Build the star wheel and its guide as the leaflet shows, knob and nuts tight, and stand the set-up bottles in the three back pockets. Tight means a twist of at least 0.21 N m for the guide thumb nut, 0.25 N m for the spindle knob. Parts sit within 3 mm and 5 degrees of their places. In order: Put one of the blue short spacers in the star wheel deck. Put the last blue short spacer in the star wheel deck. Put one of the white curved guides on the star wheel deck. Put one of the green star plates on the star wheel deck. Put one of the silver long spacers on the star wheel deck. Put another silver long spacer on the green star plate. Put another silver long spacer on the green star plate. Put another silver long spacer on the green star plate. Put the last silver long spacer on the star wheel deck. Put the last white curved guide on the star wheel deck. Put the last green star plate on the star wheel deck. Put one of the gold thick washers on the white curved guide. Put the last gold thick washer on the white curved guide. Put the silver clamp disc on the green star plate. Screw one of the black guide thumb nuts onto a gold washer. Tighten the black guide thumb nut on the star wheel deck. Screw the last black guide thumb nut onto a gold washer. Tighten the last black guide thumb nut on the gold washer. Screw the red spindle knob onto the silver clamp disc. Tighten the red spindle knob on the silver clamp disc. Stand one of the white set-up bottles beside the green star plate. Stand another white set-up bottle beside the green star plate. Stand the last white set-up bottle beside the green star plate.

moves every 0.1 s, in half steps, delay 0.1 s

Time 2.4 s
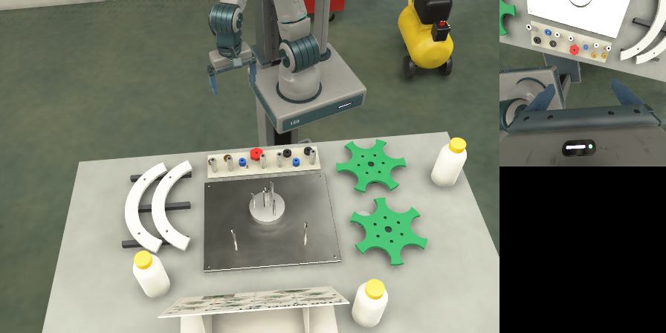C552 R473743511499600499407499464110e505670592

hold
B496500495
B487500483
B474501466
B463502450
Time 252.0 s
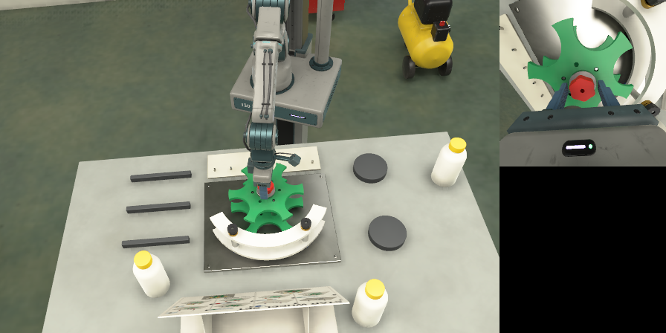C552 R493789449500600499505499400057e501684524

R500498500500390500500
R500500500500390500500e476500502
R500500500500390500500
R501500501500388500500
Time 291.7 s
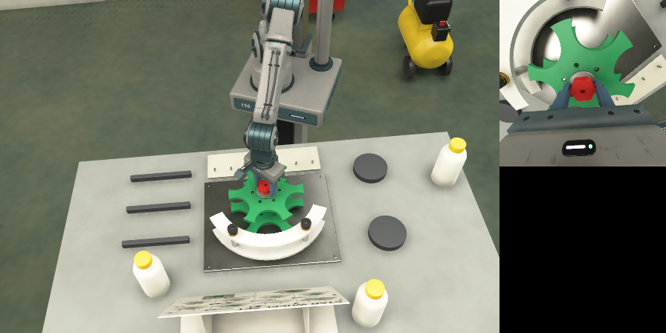C552 R494789449500600500425500566046e511685523

R500500500500592500500
R500500500500488500500
R501500501500452500490
R500500500500478500490
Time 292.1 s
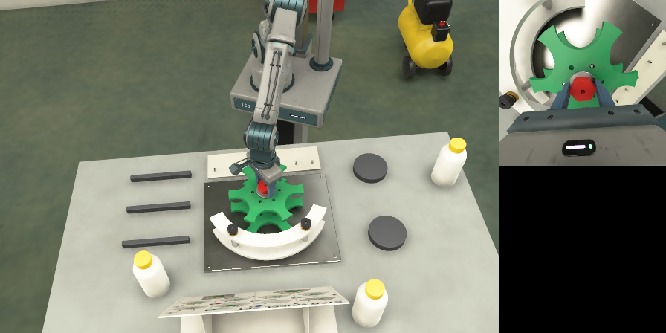C552 R494789449500600499437500578046e512685523

R500500500500500500490
hold
hold
R500500500500502500500
R500500500500504500500
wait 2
R500500500500504500514
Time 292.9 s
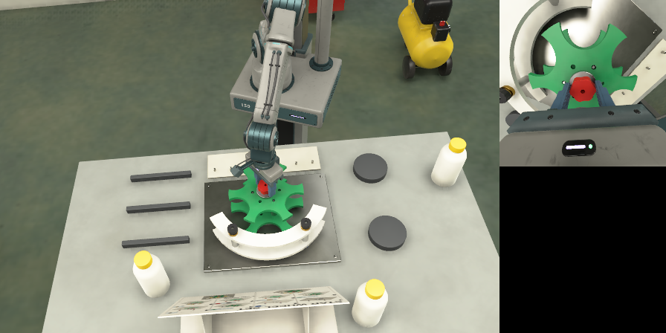C552 R494789449500600499437500578046e512685523

R500500500500504500511
R500500500500502500500
hold
hold
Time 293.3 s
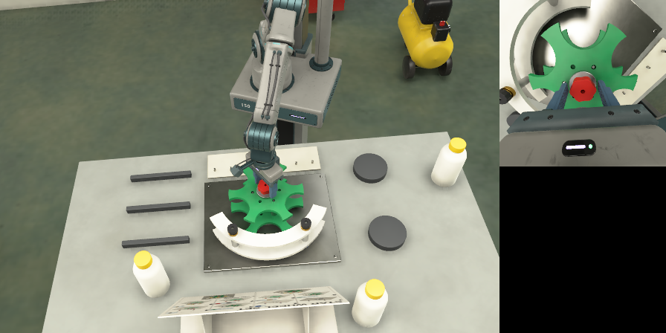C552 R494789449500600500438500579057e512685522

hold
R500472500
R504446501
R533440504500494500500
R562452505500486500500
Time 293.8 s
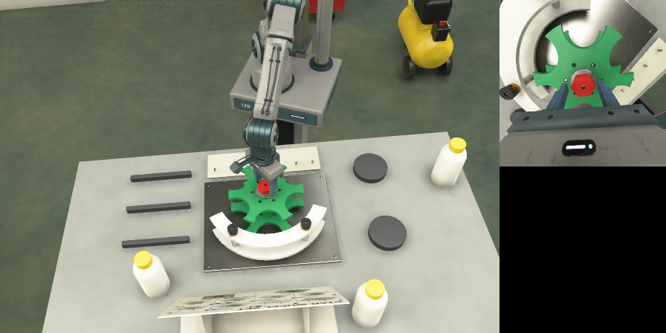C552 R494783449500600499438500579057e512684525

R589466506500480500500
R603476508500478500500
R610484510500476500500
R613490510500476500500
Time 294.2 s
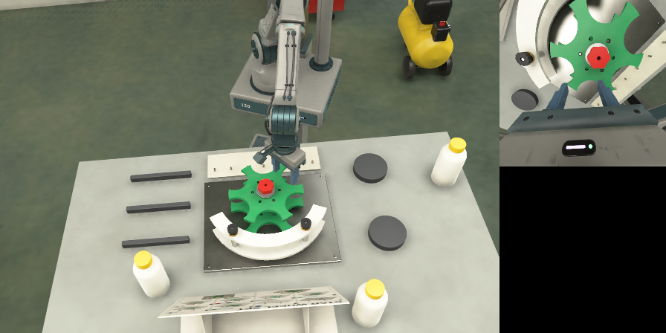C552 R514775450500600499427501568057e518680532

R612492508500476500500
R612492508500476500500
R610494510500476500500
R610496510501476499500e544512501
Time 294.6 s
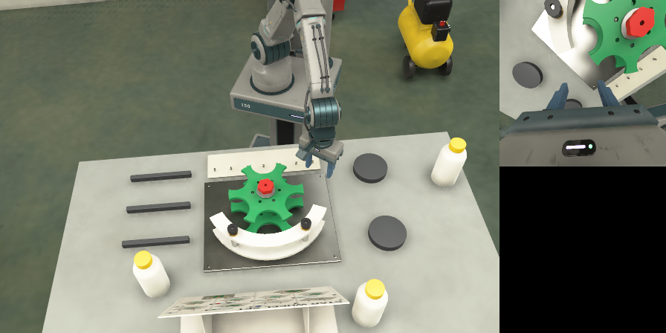C552 R535773452500600499417500556057e524680533

R612496508501476499500e545516497
R615498508500476500500
R612498508500476500500
R609498508500476500500
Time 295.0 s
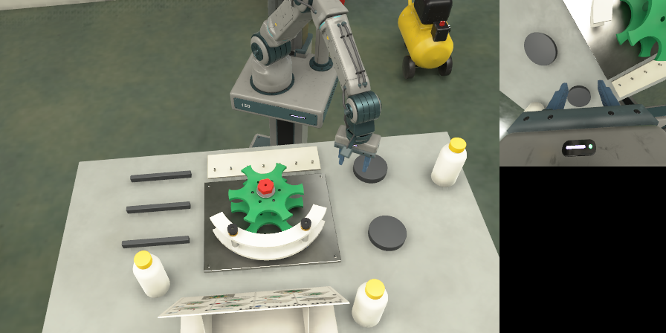C552 R560773454500600500409500540057e533684533

R598502509500480500500
R579504507499484499500
R551504505499488499500
R525504502
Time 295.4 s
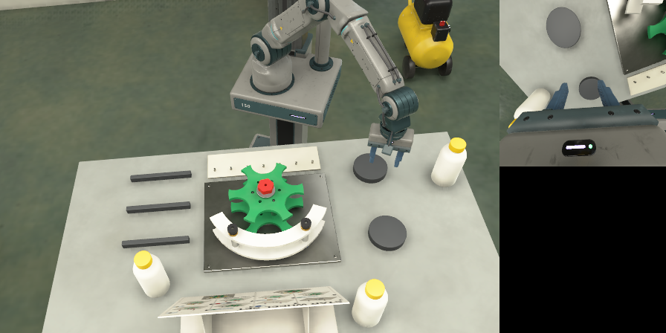C552 R582773456500600499403500525057e542689531

R510502501501498499500
R503500500
hold
hold
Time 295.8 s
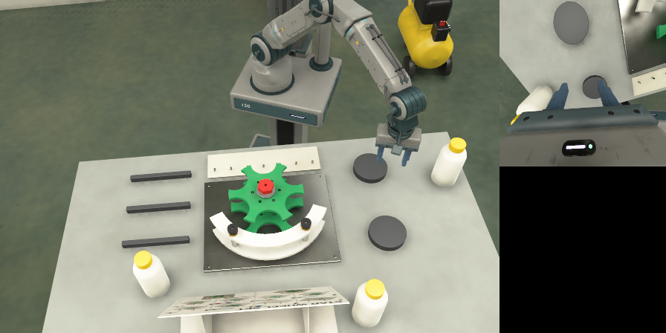C552 R584773456500600500403500523057e542690530

B500500501
B504500511
B510500529
R500500500 B516501549
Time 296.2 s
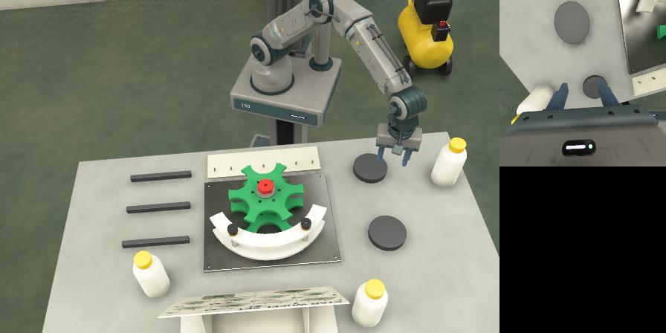C552 R587773457500600500402500521057e543690529

B519501563
R503500503 B519501564
R501500501 B516501554
R500500500 B510501536
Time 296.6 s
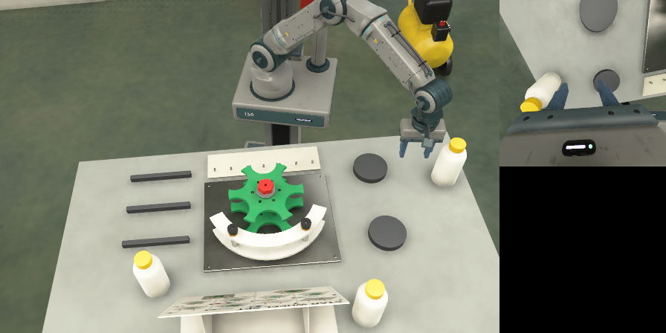C552 R605773464500600500400500506057e551690529

hold
R496498499
hold
hold
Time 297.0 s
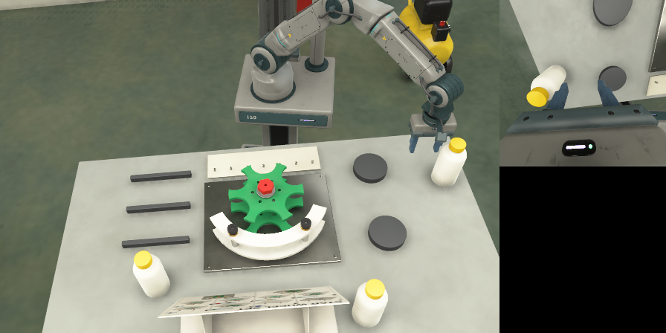C552 R609773466500600500400500503057e552690529

hold
hold
hold
hold
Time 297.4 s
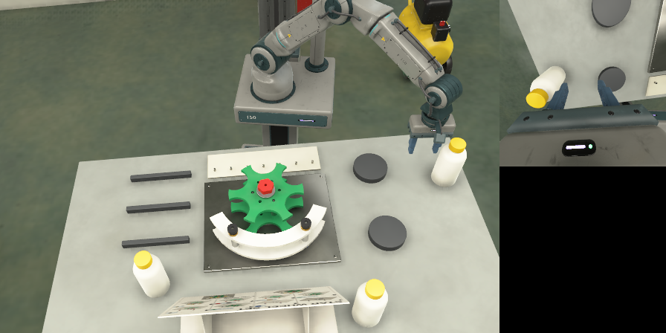C552 R608773465500600500400500503057e552690529

hold
R520498505500496500529
R543496514500490500500
R567496520500484500500
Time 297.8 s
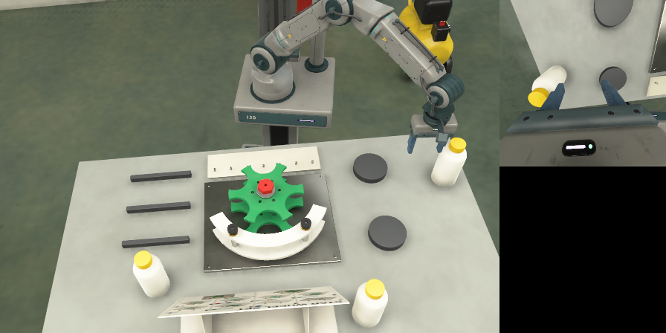C552 R611773466501600500400501501085e553690529

R580494522500482500500
R585496524500482500500
R582498524500482500500
R565500519499486499500
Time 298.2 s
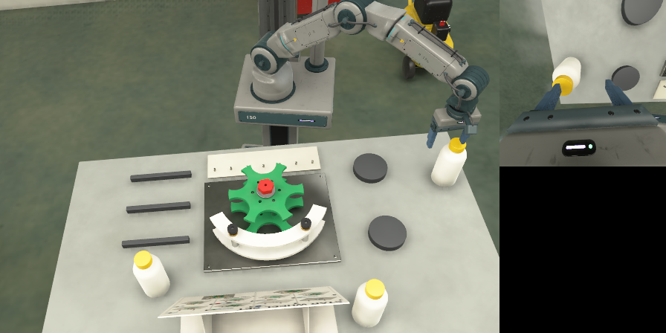C552 R628772471500600500401500488086e561697528

R545504514499490499500
R526506508500494500500
R513506504
hold
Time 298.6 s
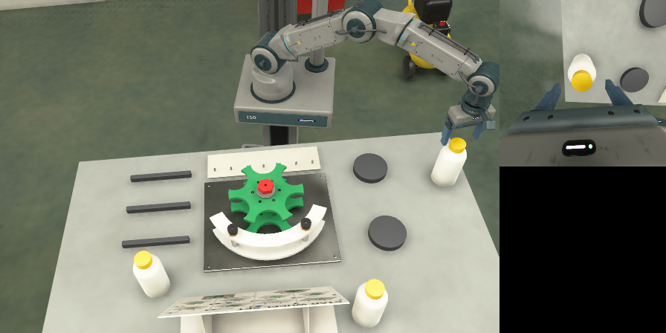C552 R637773474500600500402500481086e567704527

hold
hold
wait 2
R499518499
R499534499
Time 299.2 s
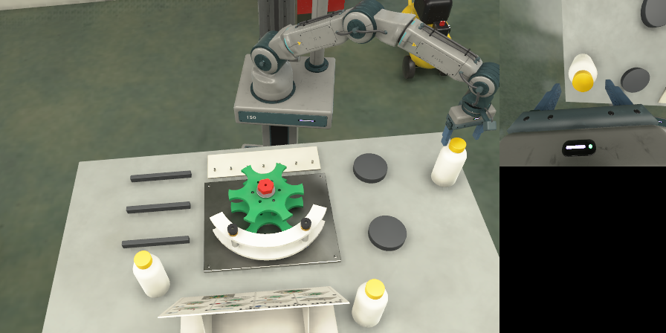C552 R637773474500600500402500481086e567704527

R499536499
R499526501
R499518501
R500512500
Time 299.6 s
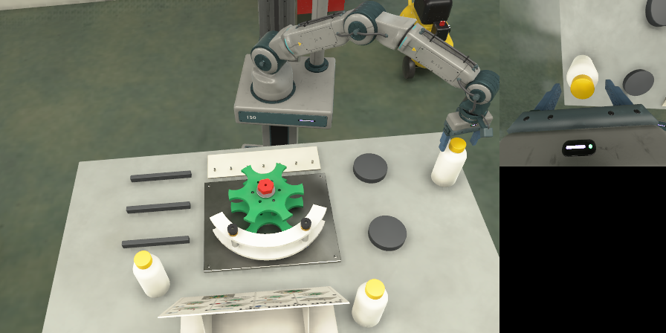C552 R637780474500600500402500481086e568705527

R500506500
hold
hold
hold
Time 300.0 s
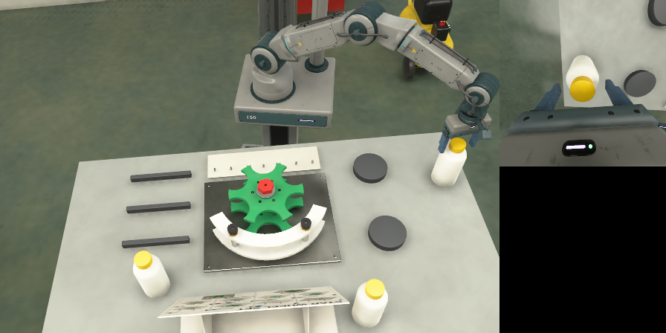C552 R637782474500600500402500481086e568706527

hold
R500500500500500500460
R500500500500500500460
R500500500500500500460
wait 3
R499500501500500500460
R499500501500500500460
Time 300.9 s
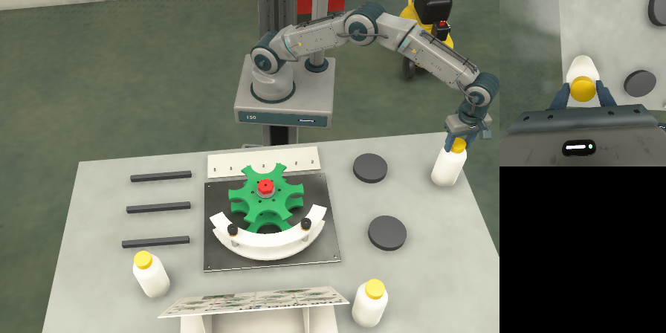C552 R637782474500600500402500481046e568706527

R500498500499500499460
R499498499500500500490
R500500500500500500490
R500498500500500500490
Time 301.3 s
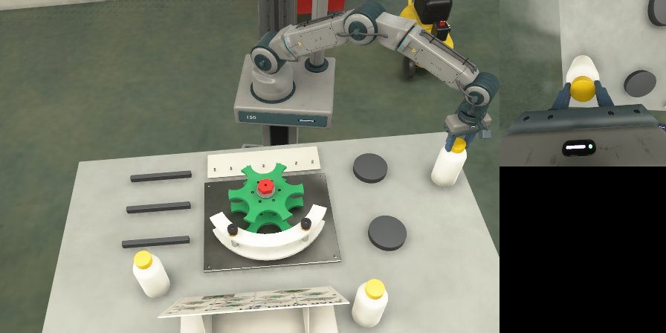C552 R637782474500600500402500481044e568706527

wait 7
R499498499
hold
hold
R499470501
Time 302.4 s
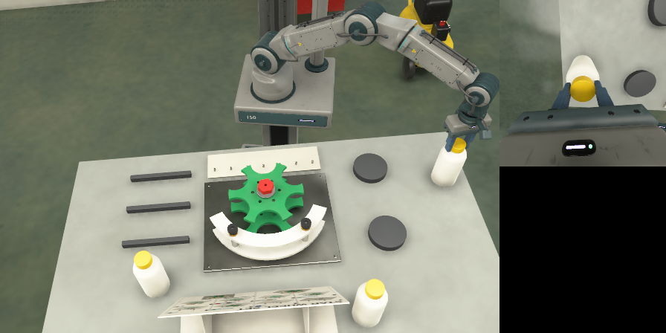C552 R637782474500600500402500481044e568706527

R497440500
R482422496499498499500
R462424491
R435438481
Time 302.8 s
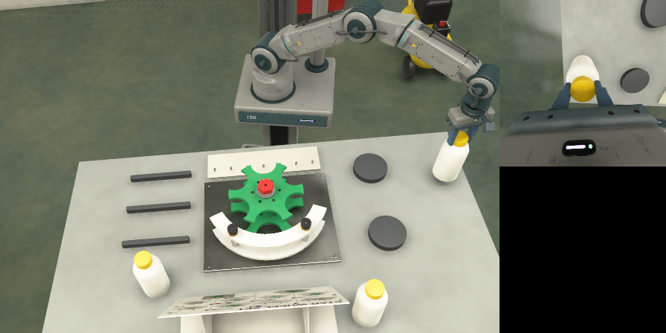C552 R635772473500600500402500481044e566703527

R413450474
R401462470
R398466470
R399470469
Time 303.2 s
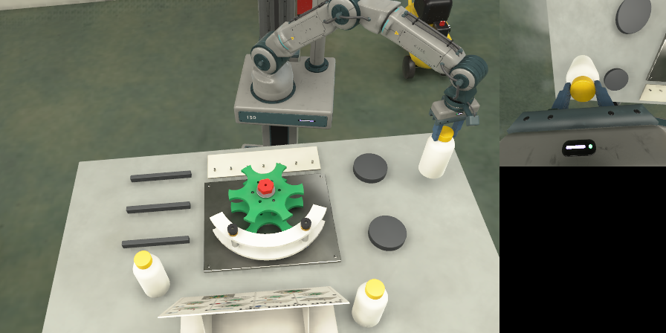C552 R616761467500600499402500480044e551689529

R398470470
R398472470
R398474470500498500500
R399476469
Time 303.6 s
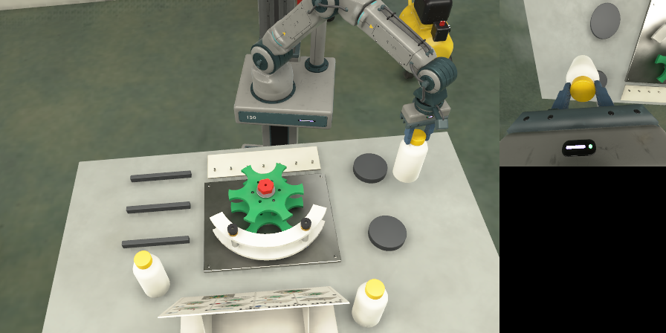C552 R594756461500600499402500480044e539682530

R398476470e459478508
R398476470
R399478472
R398480470
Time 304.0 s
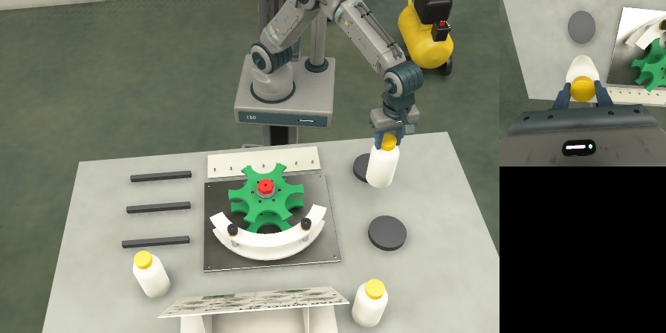C552 R572752454500600499402500479044e530678531

R396478469
R398478470
R398480470500498500500
R398482470
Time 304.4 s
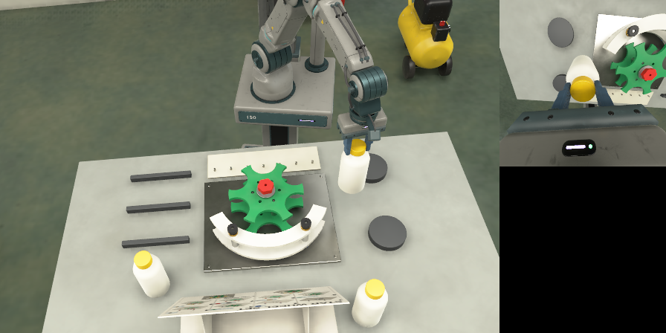C552 R553748448500600499402500479044e524676531

R396484469
R398486470
R401488470
R416494474
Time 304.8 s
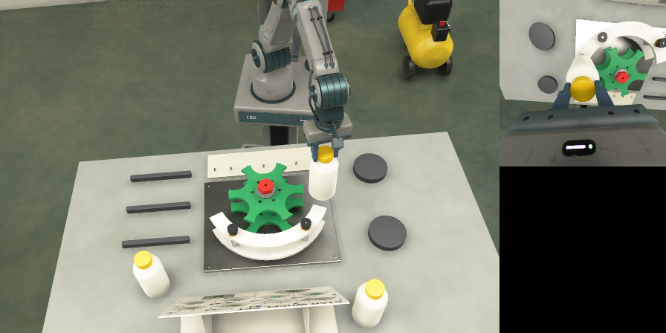C552 R531746441500600500402500478044e518676528

R438502481
R467504491
R486504497
R496502501
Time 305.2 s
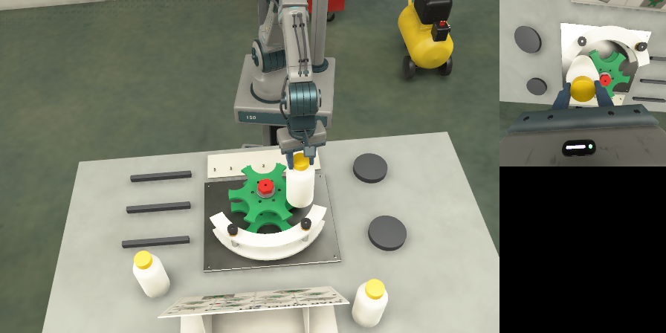C552 R517746437500600500402500479044e514677525

hold
hold
hold
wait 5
R501516501
